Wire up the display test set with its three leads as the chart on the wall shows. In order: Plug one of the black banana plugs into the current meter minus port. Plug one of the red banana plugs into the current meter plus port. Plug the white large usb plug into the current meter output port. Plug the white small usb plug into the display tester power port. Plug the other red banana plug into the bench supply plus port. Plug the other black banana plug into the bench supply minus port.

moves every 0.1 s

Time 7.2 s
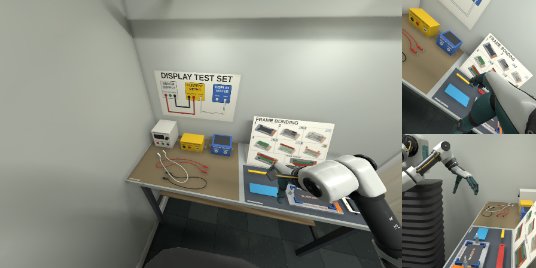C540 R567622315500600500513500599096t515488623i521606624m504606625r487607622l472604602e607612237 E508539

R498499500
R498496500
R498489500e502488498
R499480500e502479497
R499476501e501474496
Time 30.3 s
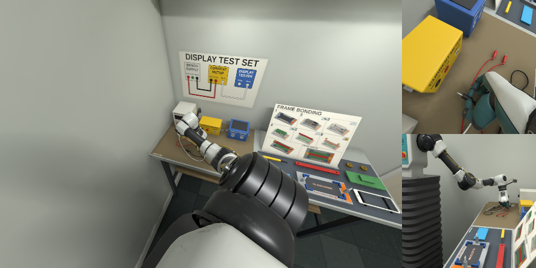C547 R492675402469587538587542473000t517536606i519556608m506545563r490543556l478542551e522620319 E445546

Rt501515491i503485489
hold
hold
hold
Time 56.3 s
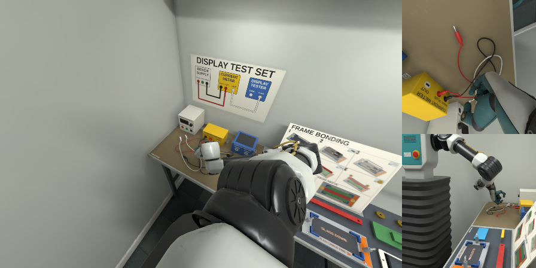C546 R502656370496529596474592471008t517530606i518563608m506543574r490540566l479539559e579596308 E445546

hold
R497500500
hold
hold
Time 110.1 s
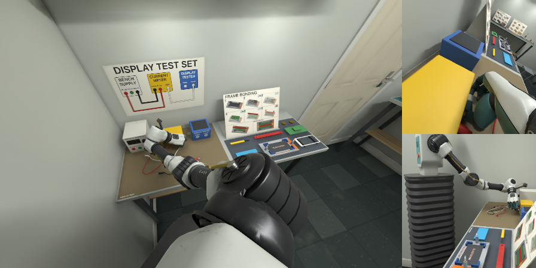C546 R463676390499597523597495525003t516534606i518559609m506545562r490544556l478542551e486620308 E445546

R497498505t503514493i503486491
R497497506t503516492i502484490
R496496507t504517491i502482489
R495496507t505519489i502480487
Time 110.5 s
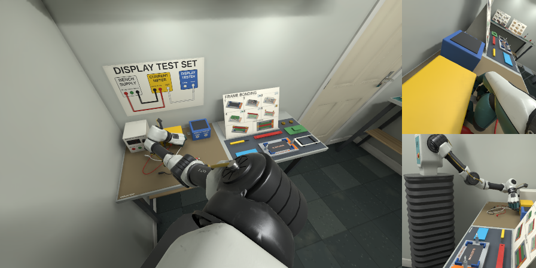C546 R462676391499597523597495525002t514535606i518559608m506545563r490544556l478542551e484619309 E445546

R495496507t506521488i503479486
R495497506i505479486
Rt507520488
hold
hold
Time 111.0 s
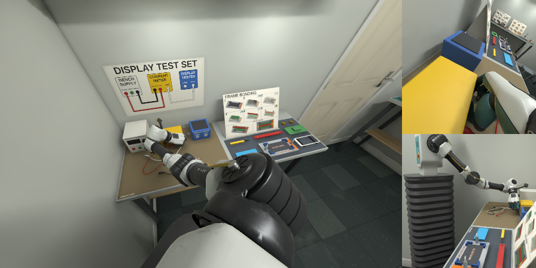C546 R462676392499597523597495525002t514535605i518559608m506545563r490544556l478542551e483618310 E445546

R495496504501504500500
R495495504501507500500
R494495505500509500500
R494495506500507501500
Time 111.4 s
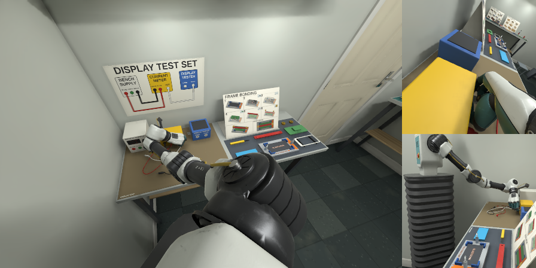C546 R462676392502597523599494516002t513535605i518559608m506545563r490544556l478542551e481615312 E445546

R494495506500504501500
R494495507
hold
hold
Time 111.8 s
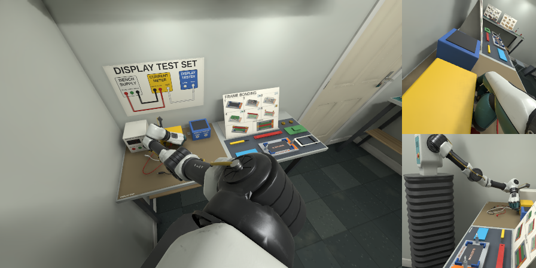C546 R462676392502597523599495514002t513536605i518559608m506545563r490544556l478542551e478612313 E445546

hold
R496495505
R497495503
R498495503
R498496504500500500500
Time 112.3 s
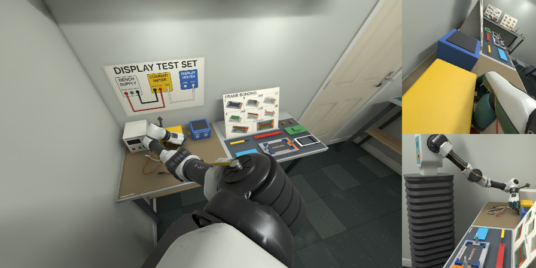C546 R462676392501597523599495514002t514535605i518559608m506545563r490544556l478542551e480613312 E445546

R498496504
R498496505
R498496505
R498496506
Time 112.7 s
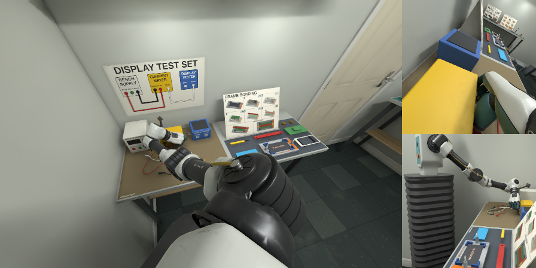C546 R462676392502597523599495514002t514535605i518559608m506545563r490544556l478542551e479612313 E445546

R497496506
hold
R498496506
R498496506
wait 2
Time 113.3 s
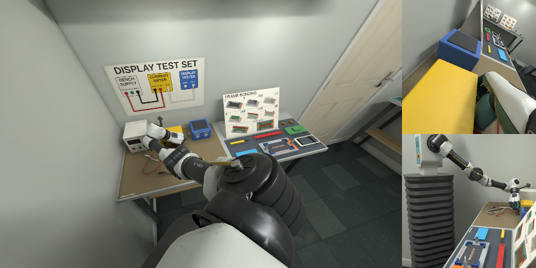C546 R462676393502597523599495513002t514535605i518559608m506545563r490544556l478542551e478611314 E445546

R499496503
R500496499
R500496496
R501496494
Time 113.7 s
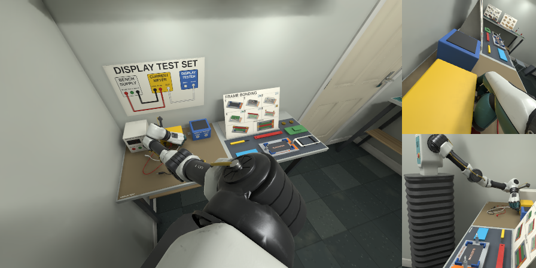C546 R462676391502597523599495514002t515535605i518559608m506545563r490544556l478542551e480614312 E445546

hold
hold
Rt503518489i504480487
Rt504520488i505479486
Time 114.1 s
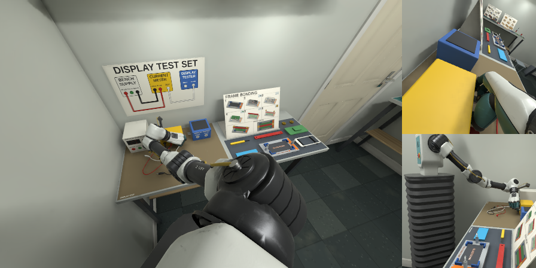C547 R462675390502597523599495514002t516535606i519559608m506545563r490544556l478542551e481615310 E445546

hold
Rt502511495i502488494
R500498497t501500500i500499500
R500498498t500498500i500502500
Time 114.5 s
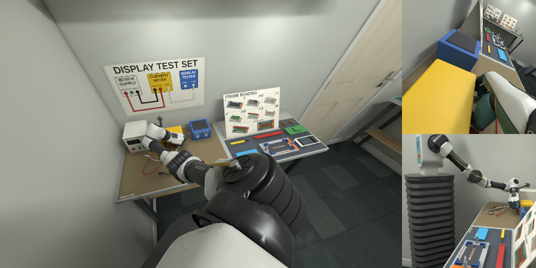C547 R462675391502597523599495514004t516534606i518560609m506545563r490544556l478542551e481615310 E445546

R500499499t500496501i500504499
Rt500494500i499506498m500499503r500499502l500499501
Rt501494501m500499506r500498506l501497503
R500493498t501498500m500500506r500499504l501498505
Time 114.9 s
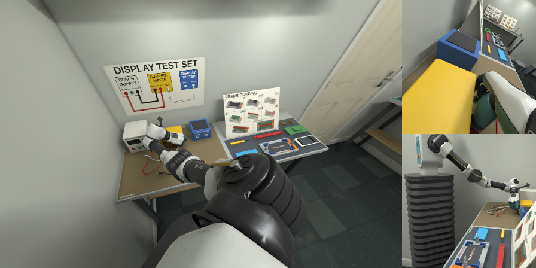C547 R462676391502597523599495514012t516528607i517566608m506544567r490542560l478539553e481614311 E445546

R500485495i500501500m500500506r500497504
R501476489t501500499i500499500m500499505r500499504l500500502
R503472483m500499504r500499504l500500502
R504471479m500500502r500500502
